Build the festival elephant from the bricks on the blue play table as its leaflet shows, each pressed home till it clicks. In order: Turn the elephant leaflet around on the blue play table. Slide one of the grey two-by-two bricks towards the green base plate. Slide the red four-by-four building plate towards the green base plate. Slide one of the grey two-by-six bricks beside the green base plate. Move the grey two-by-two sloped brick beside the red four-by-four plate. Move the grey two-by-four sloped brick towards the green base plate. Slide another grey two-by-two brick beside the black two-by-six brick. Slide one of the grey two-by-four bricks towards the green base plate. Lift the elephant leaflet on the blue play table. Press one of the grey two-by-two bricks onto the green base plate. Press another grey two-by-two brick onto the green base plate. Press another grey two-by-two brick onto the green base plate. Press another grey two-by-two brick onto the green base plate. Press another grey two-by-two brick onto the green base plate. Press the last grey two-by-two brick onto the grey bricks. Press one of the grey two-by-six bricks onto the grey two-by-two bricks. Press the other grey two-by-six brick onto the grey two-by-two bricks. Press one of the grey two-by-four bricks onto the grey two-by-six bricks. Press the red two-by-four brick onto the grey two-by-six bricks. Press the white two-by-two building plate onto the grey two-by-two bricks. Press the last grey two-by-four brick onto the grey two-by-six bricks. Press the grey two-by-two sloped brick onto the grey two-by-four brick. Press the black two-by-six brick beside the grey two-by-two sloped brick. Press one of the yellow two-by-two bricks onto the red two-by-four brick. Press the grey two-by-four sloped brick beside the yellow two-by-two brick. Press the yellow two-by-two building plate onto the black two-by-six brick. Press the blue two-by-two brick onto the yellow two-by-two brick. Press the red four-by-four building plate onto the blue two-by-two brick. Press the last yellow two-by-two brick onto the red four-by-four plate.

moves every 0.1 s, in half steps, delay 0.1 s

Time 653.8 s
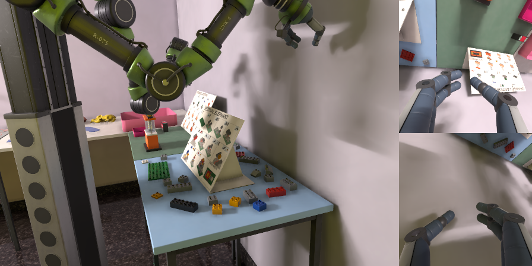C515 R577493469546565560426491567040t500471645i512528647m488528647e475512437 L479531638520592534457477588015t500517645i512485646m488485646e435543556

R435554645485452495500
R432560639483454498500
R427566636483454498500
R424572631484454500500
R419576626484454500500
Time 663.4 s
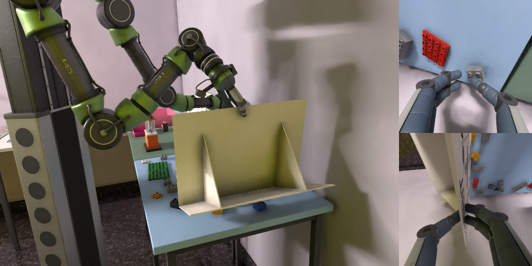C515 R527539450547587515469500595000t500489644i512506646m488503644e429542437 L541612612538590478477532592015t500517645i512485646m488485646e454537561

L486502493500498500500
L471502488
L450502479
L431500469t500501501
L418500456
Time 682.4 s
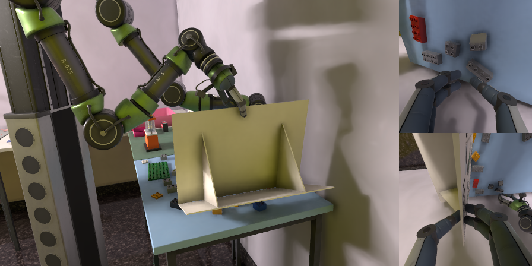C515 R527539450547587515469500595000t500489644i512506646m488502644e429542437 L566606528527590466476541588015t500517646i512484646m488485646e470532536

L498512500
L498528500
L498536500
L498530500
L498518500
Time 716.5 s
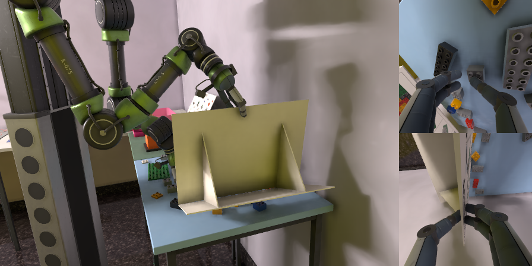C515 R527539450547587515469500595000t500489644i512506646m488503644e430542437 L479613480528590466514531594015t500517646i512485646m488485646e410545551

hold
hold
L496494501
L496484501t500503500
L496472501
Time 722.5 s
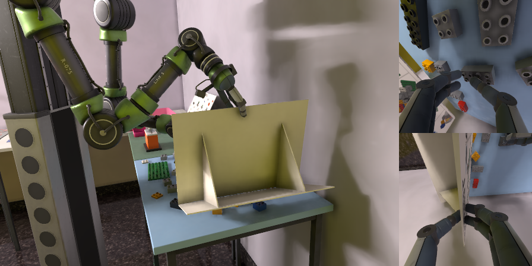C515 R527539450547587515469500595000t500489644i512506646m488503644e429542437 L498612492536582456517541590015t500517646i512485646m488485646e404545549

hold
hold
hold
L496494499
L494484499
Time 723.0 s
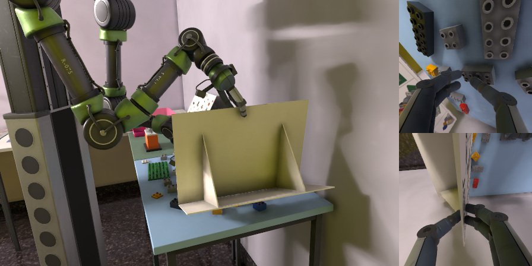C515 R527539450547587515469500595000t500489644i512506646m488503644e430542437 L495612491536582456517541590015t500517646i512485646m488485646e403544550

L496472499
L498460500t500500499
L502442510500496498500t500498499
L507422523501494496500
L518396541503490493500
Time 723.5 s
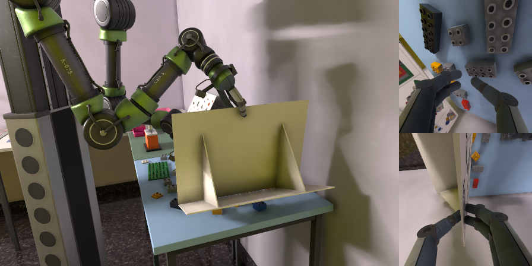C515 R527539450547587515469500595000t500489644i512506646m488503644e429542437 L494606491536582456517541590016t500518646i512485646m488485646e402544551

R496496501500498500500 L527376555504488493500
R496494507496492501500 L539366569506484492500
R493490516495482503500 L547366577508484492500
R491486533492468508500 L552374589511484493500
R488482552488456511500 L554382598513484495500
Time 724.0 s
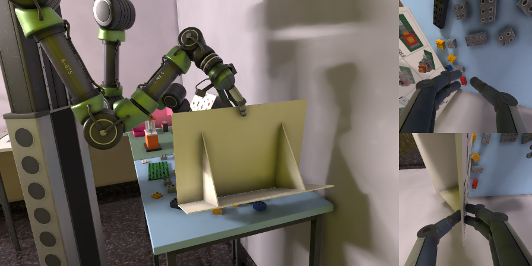C515 R527538451546588516465501594000t500489644i512507646m488503644e430542437 L501581503544581462510537592015t500517645i512485646m488485646e400544549

R481480578487444513500 L555392610516482496500
R475482602489436513500 L554400619518482500500
R472484617491434512500 L550408628519482502500
R470488624492436510500 L544416634519484504500
R470492624496438509500 L533424642522484505500
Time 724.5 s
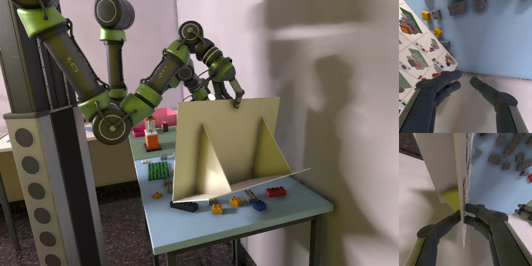C515 R523535468529593523431503572000t500489644i512507646m488503644e434540442 L513558527549584477500527596015t500517645i512485646m488485646e411546540

R468494627499440506500 L524430646522484505500
R468498627501442506500 L513436651522484505500
R468500627503444505500 L503442651522482505500
R468502625505446505500 L489448655522482505500
R468504625507446504500 L479454655522484505500
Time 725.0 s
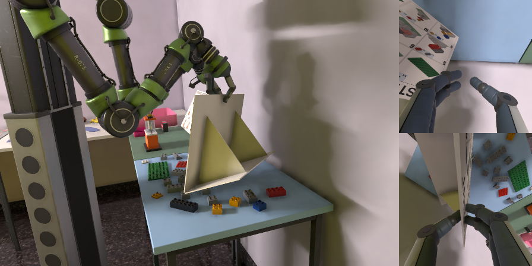C515 R516535496512594531406500535000t500489644i512507646m488503644e437538450 L518543559547588494488513598015t500517645i512485646m488485646e427546539

R468508625509444504500 L466458654522484505500
R470510624511442504500 L454462653522484505500
R469514622515440503500 L440466648522482505500
R472516616517438502500 L431470644520482508500
R473518603518442500500 L420476640519482510500
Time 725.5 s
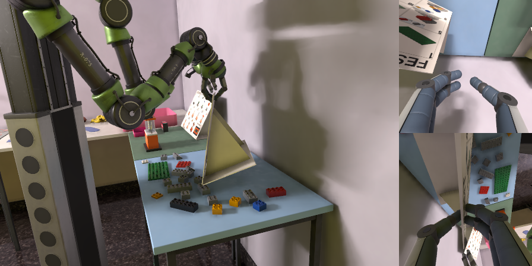C515 R510537523494593537400496493000t500489644i512507646m488503644e439534458 L511534593543589513476498597015t500517645i512485646m488485646e434545544

R478516583518448500500 L411482636518482514500
R485514559518458500500 L401488630516482517500
R491514539514468499500 L397492623514482517500
R496534519510482500500 L402498607510482516500
R500554508 L412504588508484515500
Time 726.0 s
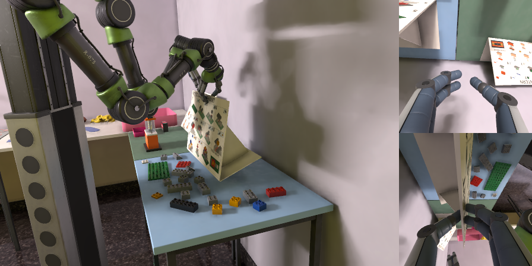C515 R505541541478588543410499457000t500489644i512507646m488503644e442532461 L491531622532591528464484592015t500517645i512485646m488485646e434544551

R504562501502500500500 L430506568505486513500
R511550502 L447506547504490509500
R519534504501506498500 L467504526
R529524508500508500500 L484502510501496504500
R541518509500512500500
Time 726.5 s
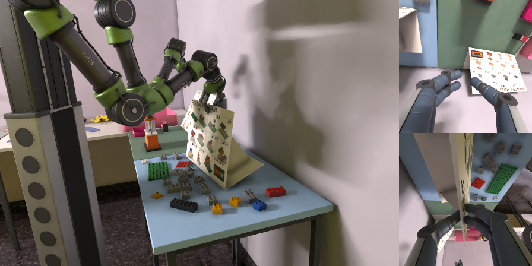C515 R507552543477587544411500455000t500489644i512507646m488503644e441533459 L477532637521592533458478588015t500517645i512485646m488485646e433544554

R550522511500512500500
R557526513500514500500
R557530513500514500500
R550528511500514500500
R541526507498512499500
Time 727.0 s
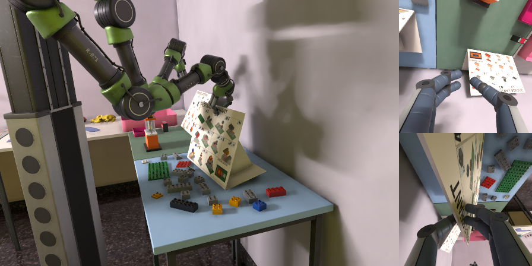C515 R519556548481586547407500463000t500488645i512507646m488502643e447528463 L476532638520592534457477587015t500517645i512485646m488485646e433544555

R530522503498508499500
R521516501498506499500
hold
hold
hold
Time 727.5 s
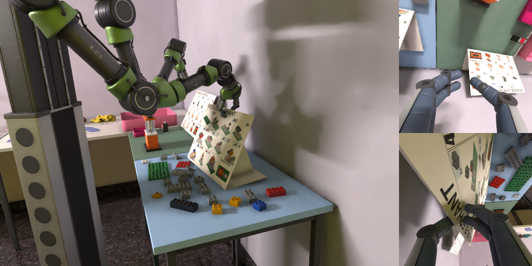C515 R525559550484587547405499468000t500487645i512507646m488502643e450526465 L476532637520592534457477587015t500517645i512485646m488485646e433544555

hold
hold
Rt500514493m500493497
L499498496
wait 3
R497498497500500500500
hold
hold
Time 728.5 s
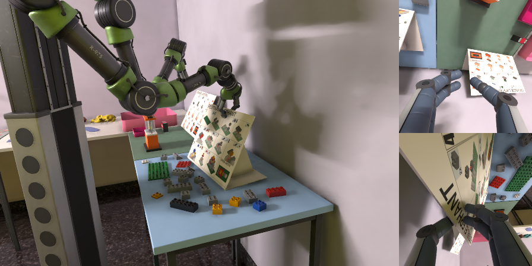C515 R525559550484587547405499468000t500487645i512507646m488502643e450525465 L477532637520592534457477587015t500517645i512485646m488485646e433544554

hold
R498496499t500515493i500493498m500494498
hold
hold
R498498499
R498498499500500500500
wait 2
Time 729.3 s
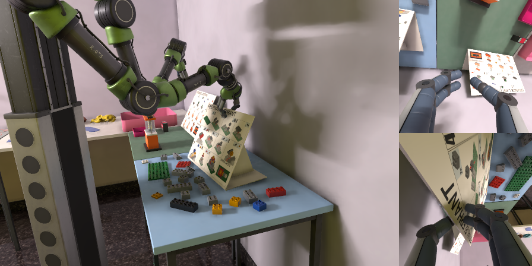C515 R525559550483587547405499468000t500487645i512507646m488502644e450525465 L477532637520592534457477587015t500517645i512485646m488485646e433544554

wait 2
Rt500509496i500496498m500497498
Rt500501500i500499500m500499500
Rt500499500i500501500m500501500
Rt500497500i500503500m500503500
Rt500497499i500504500m500505500
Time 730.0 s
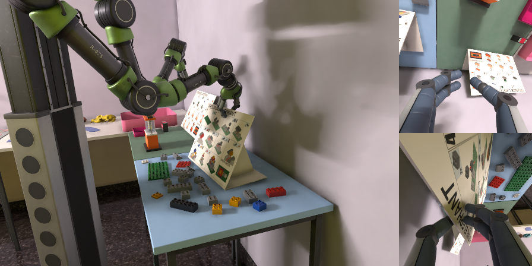C515 R525559550483587547405498468003t500485646i512508646m488503644e450525466 L477532637520592534457477587015t500517645i512485646m488485646e433544554

Rt500493499i500510500m500511501
Rt500488499i500514500m500516502
Rt500488500m500514502
Rt500490500m500510502
hold
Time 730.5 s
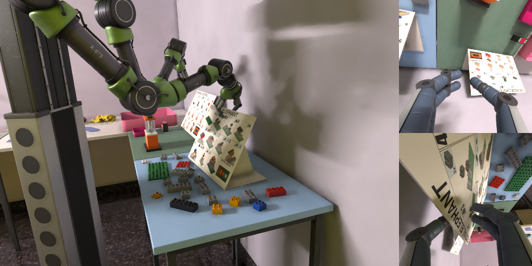C515 R525559550483587547405499468031t500472645i512521646m488519645e450525466 L477532637520592534457477587015t500517645i512485646m488485646e433544554

Rt500498500m500503501
hold
Rt500502500
Rt500503500
Rt500504500
Rt500504500
Rt500504501
hold
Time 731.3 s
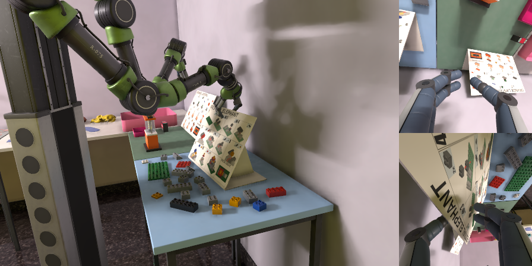C515 R525559550483587547405499468034t500472645i512523646m488522647e450525466 L477532637520592534457477587015t500517645i512485646m488485646e433544554

Rt500503500
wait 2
R501504498501498498500i500496500m500495500
R505508497
R510508498501496498500i500496500m500495500
R511502502500496500500i500496500m500495500
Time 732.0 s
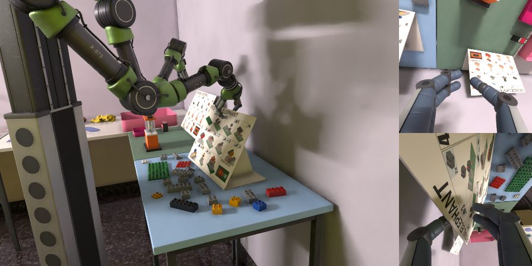C515 R526560550484587547405500467028t500474646i512520646m488519647e451525465 L477532637520592534457477587015t500517645i512485646m488485646e433544554

R511500504500496500500i500496500m500495500
R509500504500496500500i500496500m500495500
R509500504500496500500i500496500m500495500
R509498502500494500500i500496500m500495500
R506498501i500496500m500495500
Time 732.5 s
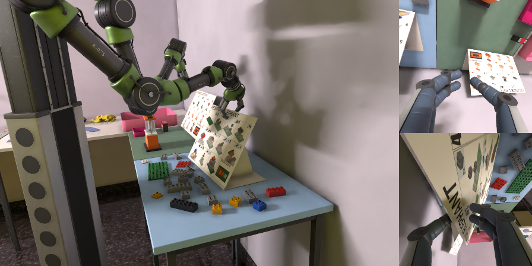C515 R528561551482587546407500464021t500475645i512515646m488512647e454522467 L477532637520592534457477587015t500517645i512485646m488485646e433544554

Ri500496500m500495500
Ri500498500m500494500
R497498497t500503499i500498499m500498499
R496498493501502498500t500507498i500496498m500497498
R493500487500504498500t500510497i500494497m500496496
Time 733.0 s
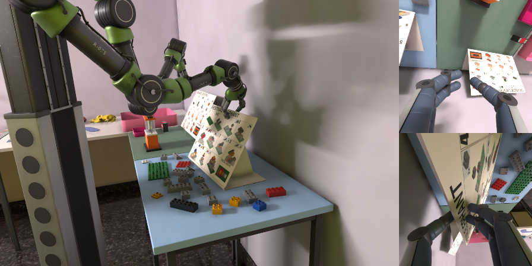C515 R529561551481587546407499463017t500475645i512512647m488506647e454521467 L477532637520592534457477587015t500517645i512485646m488485646e433544554

R491498479500506500500i500494498 L497498497
R488498474500508500500t500506498i500494498m500496498
R488498474500508500500t500502500i500497499m500498500
R488498476500506500500i500498500
R492498483500504500500t500503500
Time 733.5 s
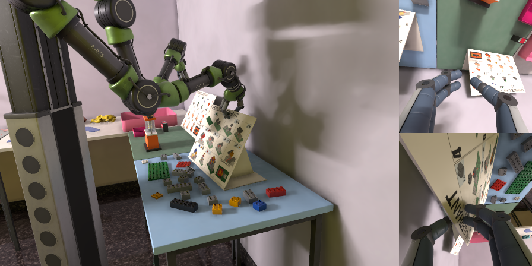C515 R528561547484587547406500467003t500484643i512507644m488501643e451525464 L477532637520592534457477587015t500517645i512485646m488485646e433544554

Rt500504499i500498500m500498500
hold
R498500499t500504498i500497499m500497499
Rt500505498m500497499
Ri500497499
Rm500497499
R494498499t500507498i500495499m500495499
R486492501500496500500t500510496i500493497m500493497
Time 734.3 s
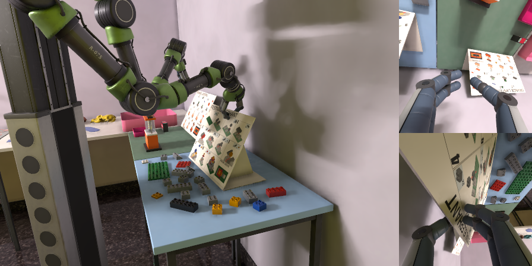C515 R527561545484587547405500469002t500484643i512506645m488501644e450526463 L477532637520592534457477587015t500517645i512485646m488485646e433544554

R474486504500490500500
R458478497500486500500t500511496m500493497
R446474490501486498500i500493498
R438472480501486498500i500494498
R435472478500486500500i500493498m500492496
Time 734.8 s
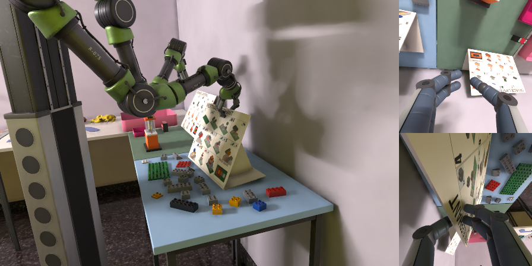C515 R522558545481587546407500463000t500485643i512505645m488500644e448528462 L477532637520592534457477587015t500517645i512485646m488485646e433544554

R439472477500486500500
R448474481500488500500
R459472485500490500500t500510496i500493497m500491495
R471472488
R482478492500496500500
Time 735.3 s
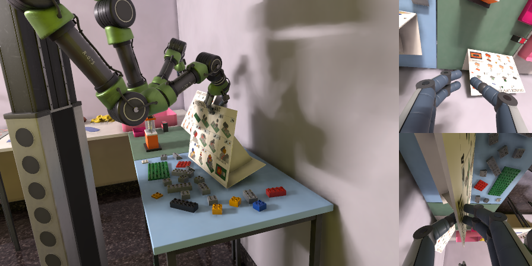C515 R510553541478587544411500454000t500486643i512504645m488500645e442533459 L477532637520592534457477587015t500517645i512485646m488485646e433544554

hold
hold
hold
R491494496502500501500
R484490493502502501500
R477490489502506501500
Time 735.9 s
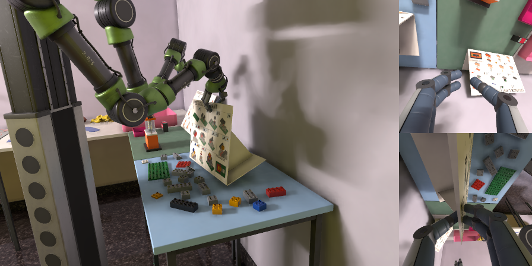C515 R507550540476587544412500453000t500486643i512504645m488500644e441533458 L477532637520592534457477587015t500517645i512485646m488485646e433544554

R473494488502508501500m500490495
R473500488504508501500
R477504491
R486510493
R495512495
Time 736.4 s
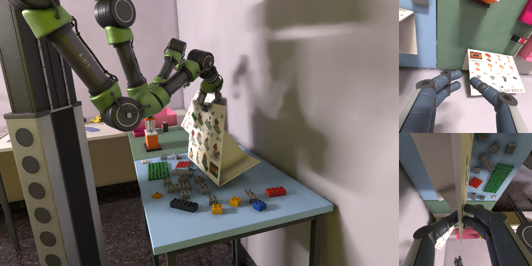C515 R503550539478586547410500457000t500486643i512504645m488499644e437536456 L477532637520592534457477587015t500517645i512485646m488485646e433544554

R502514500500502500500
R509510502
R522510507500504500500
R536508512500506498500
R549510517498508499500
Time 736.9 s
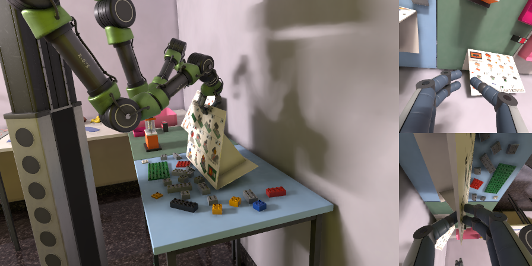C515 R505553539478586547409500458000t500486643i512504645m488499644e438535456 L477532637520592534457477587015t500517645i512485646m488485646e433544554

R558514521498508499500
R563518522498508499500
R565522522500510498500
R560522519500510498500
R555522516500510498500
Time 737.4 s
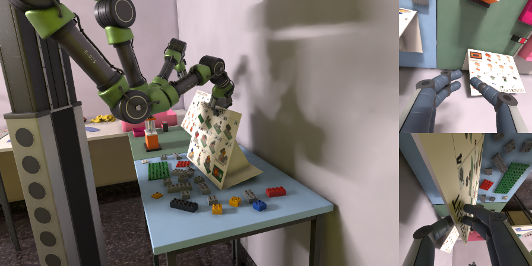C515 R518557544481586547407499464000t500485644i512504645m488499644e446529461 L477532637520592534457477587015t500517645i512485646m488485646e433544554

R544520512
R535518508500506498500
R519510504
hold
Ri500494498
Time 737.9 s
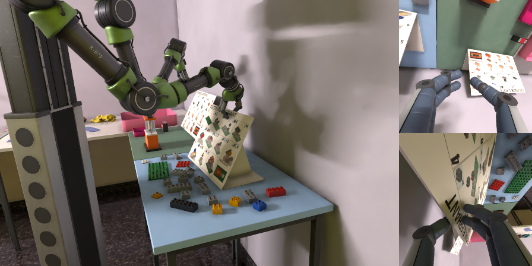C515 R527561547483587547405499468001t500483644i512504645m488499644e450526464 L477532637520592534457477587015t500517645i512485646m488485646e433544554

hold
hold
R496500493
R495500489
R495500479500502498500
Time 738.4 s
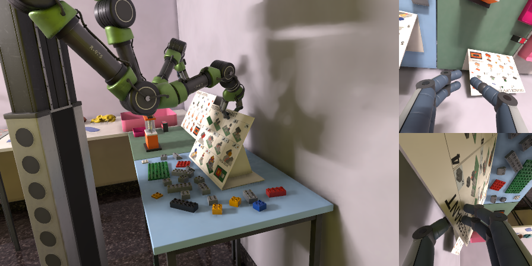C515 R527561547483587547405499468001t500483644i512505645m488499644e451526464 L477532637520592534457477587015t500517645i512485646m488485646e433544554

R494500473
R493502471
R494502473500502498500
hold
R495502487
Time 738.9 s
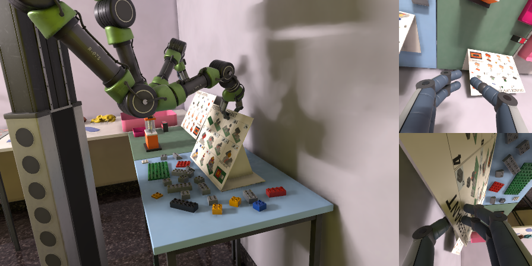C515 R527560543485587547405500470001t500483644i512505645m488498644e449528462 L477532637520592534457477587015t500517645i512485646m488485646e433544554

hold
R494504493500500500500
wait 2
R482490494500496500500
R467478491500490500500
R447470486500486500500
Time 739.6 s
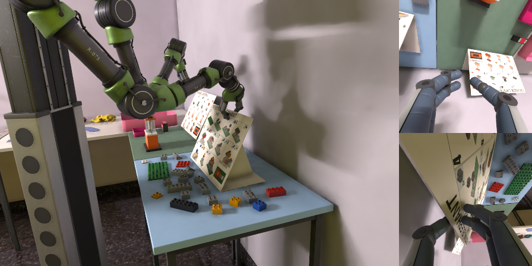C515 R526560542485587548405500470001t500483644i512505645m488498644e448528461 L477532637520592534457477587015t500517645i512485646m488485646e433544554

R436466480500484498500
R429468478500484498500
R429472476500484500500
R438476480500486500500
R449476483500488500500 L498498499
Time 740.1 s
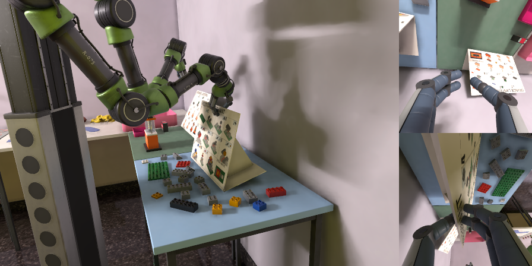C515 R514554538480587545409500459000t500485644i512504645m488499644e442533457 L477532637520592534457477587015t500517645i512485646m488485646e433544554

R460474487
R466474487
R475478489500498502500
R482484492
R488490494500498500500
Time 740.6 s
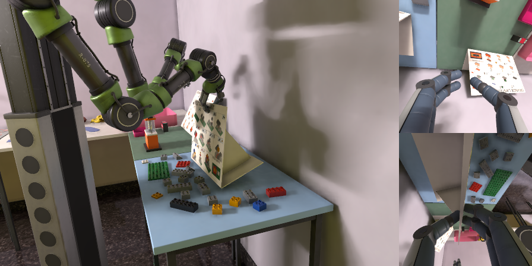C515 R505549535478587544411500455000t500486643i512504646m488499644e438536455 L477532637520592534457477587015t500517645i512485646m488485646e433544554

R493496497502498500500
hold
R498498499
R497498497500500500500
hold
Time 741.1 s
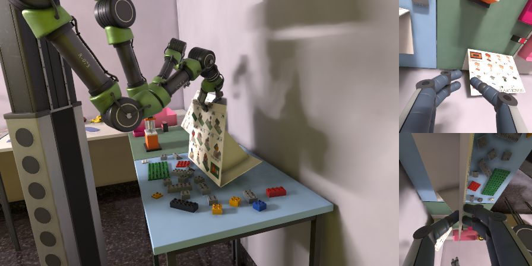C515 R504549535477587544411500454000t500486643i512504646m488499644e438536455 L477532637520592534457477587015t500517645i512485646m488485646e433544554

hold
R492502502t500511496m500490495
R491506504
R491516504
R494520501
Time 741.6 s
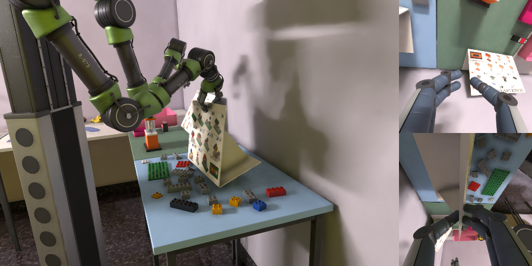C515 R503549535477587544411500454000t500486644i512504646m488499644e437536455 L477532637520592534457477587015t500517645i512485646m488485646e433544554

R498522500
R506516501
R520512506500504500500
R533508511500508500500
R549510515500512500500
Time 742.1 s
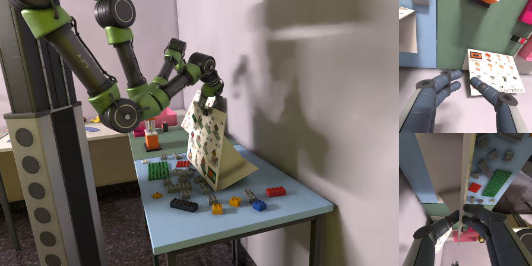C515 R504553536477587544411500454000t500486644i512505646m488498644e437536455 L477532637520592534457477587015t500517645i512485646m488485646e433544554

R557514517500514498500
R564518520500516498500
R564522520500516498500
R557524517502514500500
R551524515501512498500
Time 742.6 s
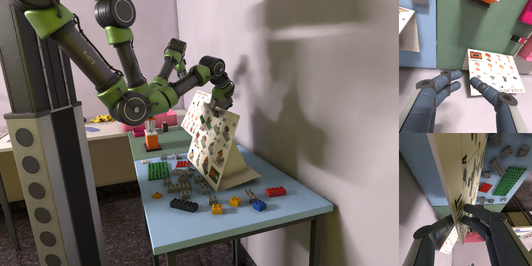C515 R518557541482587546407499464000t500485644i512505646m488498644e445531460 L477532637520592534457477587015t500517645i512485646m488485646e433544554

R540518511501510498500
R529512508500508498500
hold
R504500501
hold
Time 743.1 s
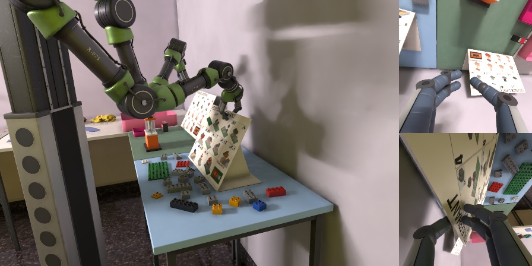C515 R526561543484587547405499470001t500484645i512505646m488498644e449528462 L477532637520592534457477587015t500517645i512485646m488485646e433544554

hold
hold
Rt500507497i500497499m500495497
R498500499t500499500i500499500m500500501
Rt500499500i500502500m500502500
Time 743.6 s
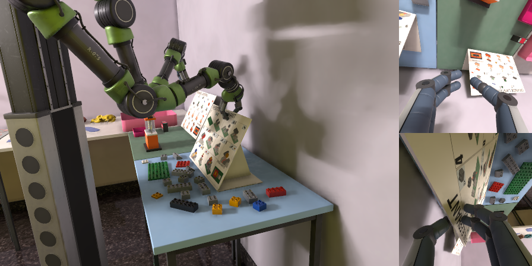C515 R526561543484587547405499470001t500483645i512505646m488498644e449528462 L477532637520592534457477587015t500517645i512485646m488485646e433544554

Rt500498500i500503500m500504500
R498498499t500497500i500505500m500505500
Rt500492500i500512500m500513501
Rt500486500i500516501m500520502
Ri500514501m500520502
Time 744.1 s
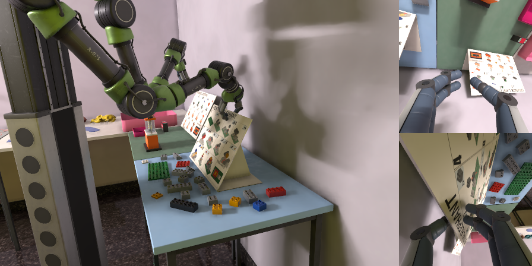C515 R526561543485587547405500470012t500478645i512510646m488504644e448528462 L477532637520592534457477587015t500517645i512485646m488485646e433544554

Rt500497500
Rt500504500
R500498498t500507500m500503500
R502498500
R504498499
